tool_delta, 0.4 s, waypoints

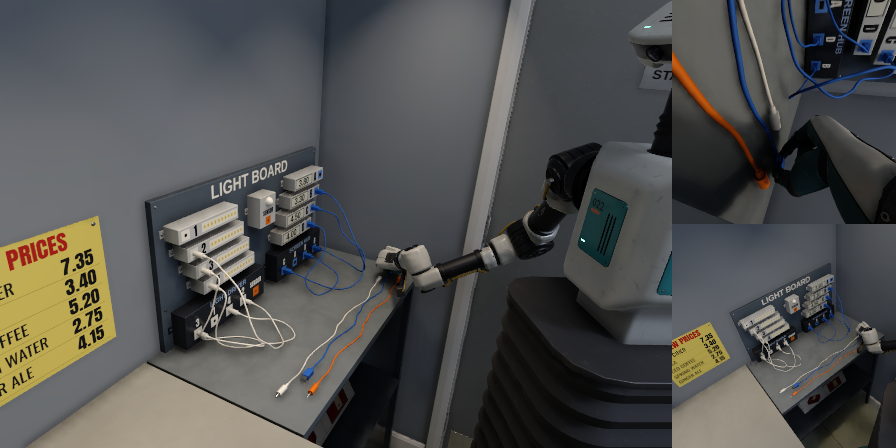R 231 684 1305, 33 64 70, -89 -3 45, 2, tips 14 34 124, 16 59 126, 7 44 66, -10 40 58, -21 40 53. Base. Camera 701, 2 38 93, 100 -6 0

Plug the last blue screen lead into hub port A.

R488501489500500500498t501507498i501491497m500501497r499501498l500501499
